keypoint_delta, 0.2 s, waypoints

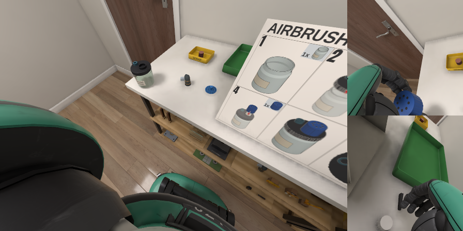R 607 317 206, 0 100 0, -68 0 73, 43, tips 15 17 124, 21 76 126, 4 76 125, -13 76 122, -27 78 110. L -54 8 415, -1 100 0, 0 0 -100, 34, tips 16 -23 124, 24 -71 125, 6 -72 126, -11 -44 56, -22 -42 51. Base. Head 26 46. Camera 394, -8 84 54, 100 10 0

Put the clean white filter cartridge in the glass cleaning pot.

R496511498t500500500i500501500m500499500r500499500l499499500 L500500500500500515500500485t503468489i497518495m500516495r500500500l501500500 E499499
